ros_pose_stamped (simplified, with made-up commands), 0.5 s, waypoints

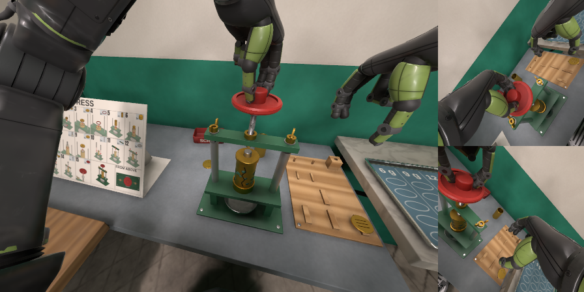R 367 -175 1081, 0 1 -100, 98 21 0, 66, tips 15 6 124, 24 87 125, 6 87 125, -10 40 66, -22 39 60. L 380 -2 1116, -1 0 -100, -88 47 1, 23, tips 16 -30 124, 24 -70 125, 7 -66 125, -10 -43 56, -22 -42 51. Base. Head 10 38. Camera 107 14 1206, 78 14 -62, 17 -98 0
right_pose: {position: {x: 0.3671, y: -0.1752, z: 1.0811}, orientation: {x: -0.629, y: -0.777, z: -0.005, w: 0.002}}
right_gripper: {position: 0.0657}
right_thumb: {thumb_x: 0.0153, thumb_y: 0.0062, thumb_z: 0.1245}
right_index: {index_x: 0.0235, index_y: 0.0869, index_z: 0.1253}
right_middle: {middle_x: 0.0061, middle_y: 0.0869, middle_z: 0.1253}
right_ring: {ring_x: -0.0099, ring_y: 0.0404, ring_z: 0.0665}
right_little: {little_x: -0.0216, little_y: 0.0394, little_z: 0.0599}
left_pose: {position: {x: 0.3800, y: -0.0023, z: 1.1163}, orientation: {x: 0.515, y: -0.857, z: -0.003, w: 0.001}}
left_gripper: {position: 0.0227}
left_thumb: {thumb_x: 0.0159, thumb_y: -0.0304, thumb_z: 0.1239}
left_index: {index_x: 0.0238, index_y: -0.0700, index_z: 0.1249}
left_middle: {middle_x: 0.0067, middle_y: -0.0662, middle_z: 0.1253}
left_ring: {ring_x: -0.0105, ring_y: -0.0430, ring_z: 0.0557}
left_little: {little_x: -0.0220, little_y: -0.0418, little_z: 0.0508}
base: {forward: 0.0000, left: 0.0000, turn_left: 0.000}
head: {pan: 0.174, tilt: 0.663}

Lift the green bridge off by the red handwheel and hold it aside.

right_pose: {position: {x: 0.3672, y: -0.1751, z: 1.0811}, orientation: {x: -0.629, y: -0.777, z: -0.005, w: 0.002}}
right_gripper: {position: 0.0658}
right_thumb: {thumb_x: 0.0153, thumb_y: 0.0061, thumb_z: 0.1245}
right_index: {index_x: 0.0235, index_y: 0.0871, index_z: 0.1253}
right_middle: {middle_x: 0.0061, middle_y: 0.0871, middle_z: 0.1253}
right_ring: {ring_x: -0.0107, ring_y: 0.0404, ring_z: 0.0661}
right_little: {little_x: -0.0214, little_y: 0.0395, little_z: 0.0599}
left_pose: {position: {x: 0.3790, y: 0.0004, z: 1.1241}, orientation: {x: 0.515, y: -0.857, z: 0.001, w: 0.003}}
left_gripper: {position: 0.0080}
left_thumb: {thumb_x: 0.0149, thumb_y: -0.0524, thumb_z: 0.1159}
left_index: {index_x: 0.0228, index_y: -0.0600, index_z: 0.1219}
left_middle: {middle_x: 0.0062, middle_y: -0.0537, middle_z: 0.1205}
left_ring: {ring_x: -0.0107, ring_y: -0.0433, ring_z: 0.0556}
left_little: {little_x: -0.0216, little_y: -0.0417, little_z: 0.0507}
base: {forward: 0.0001, left: -0.0002, turn_left: 0.000}
head: {pan: 0.172, tilt: 0.663}
